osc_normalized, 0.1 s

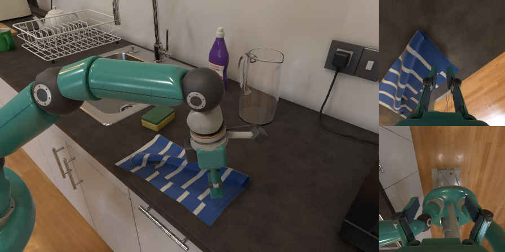R 366 64 1153, 0 0 -100, 0 -100 0, 96. L 545 518 999, 10 10 -99, 72 -69 0, 20. Camera 780 192 1444, -56 59 -58, 73 69 -1

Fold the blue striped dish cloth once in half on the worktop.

[0.000, 0.000, 0.000, 0.000, 0.000, 0.000, -1.00, 0.001, 0.001, -0.052, 0.011, -0.015, 0.002, 0.57]
